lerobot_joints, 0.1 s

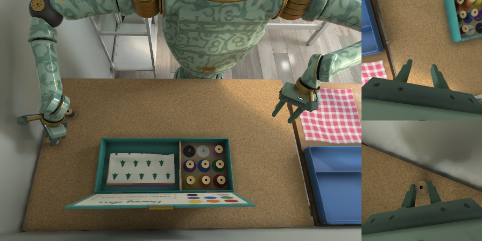R joints 84 85 -97 95 -147 68 63, 467 -620 44, 30 -43 -85, -81 -58 1, 29. L joints 102 73 -97 140 -132 83 21, 411 242 143, 34 -17 -93, -43 -90 1, 48. Torso joints 274. Base. Camera 706 -149 842, -37 3 -93, 1 100 3
{"right_j1.pos": 84.1, "right_j2.pos": 84.7, "right_j3.pos": -97.0, "right_j4.pos": 94.5, "right_j5.pos": -146.9, "right_j6.pos": 68.3, "right_j7.pos": 62.5, "right_grip.pos": 26, "left_j1.pos": 102.3, "left_j2.pos": 73.0, "left_j3.pos": -96.5, "left_j4.pos": 140.3, "left_j5.pos": -132.3, "left_j6.pos": 83.1, "left_j7.pos": 21.2, "left_grip.pos": 44, "t1.pos": 274.5, "forward.pos": 0.0, "left.pos": 0.0, "turn_left.pos": 0.0}

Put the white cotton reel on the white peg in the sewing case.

{"right_j1.pos": 85.5, "right_j2.pos": 85.7, "right_j3.pos": -95.6, "right_j4.pos": 95.7, "right_j5.pos": -146.7, "right_j6.pos": 71.1, "right_j7.pos": 59.9, "right_grip.pos": 21, "left_j1.pos": 102.3, "left_j2.pos": 73.0, "left_j3.pos": -96.5, "left_j4.pos": 140.3, "left_j5.pos": -132.3, "left_j6.pos": 83.1, "left_j7.pos": 21.2, "left_grip.pos": 44, "t1.pos": 274.5, "forward.pos": 0.1, "left.pos": 0.1, "turn_left.pos": 0.0}
